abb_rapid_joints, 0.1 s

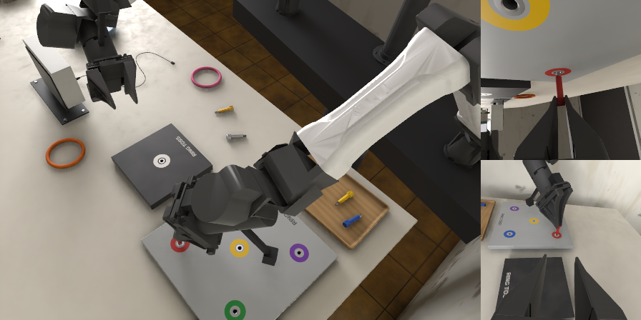R joints 7 66 41 46 24 113, 613 -61 968, 8 93 -36, 99 -5 10, 36. L joints 7 44 86 1 63 -23, 625 166 856, 61 -54 -58, 67 74 2, 11. Camera 687 411 1406, -34 -48 -81, -85 53 4
T_ROB_R: MoveAbsJ [6.8,65.8,41.0,46.0,24.1,113.4], vmax, fine, tool0;
T_ROB_R: g_MoveTo 35.7;
T_ROB_L: MoveAbsJ [7.1,43.7,86.2,1.3,62.6,-23.1], vmax, fine, tool0;
T_ROB_L: g_MoveTo 10.5;

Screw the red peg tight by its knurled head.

T_ROB_L: MoveAbsJ [4.2,50.1,72.4,18.2,48.8,-39.6], vmax, fine, tool0;
T_ROB_L: g_MoveTo 6.1;
